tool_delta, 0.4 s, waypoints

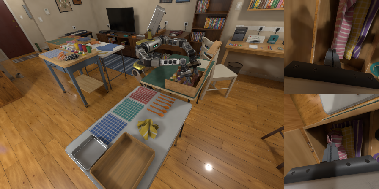R 397 633 910, 39 87 -30, -69 50 53, 2. L 503 626 1044, 28 86 -43, -69 50 53, 2. Base. Camera 728, -4 63 77, 100 7 0

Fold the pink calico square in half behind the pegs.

R500500503500500500501 L500500502500500500498
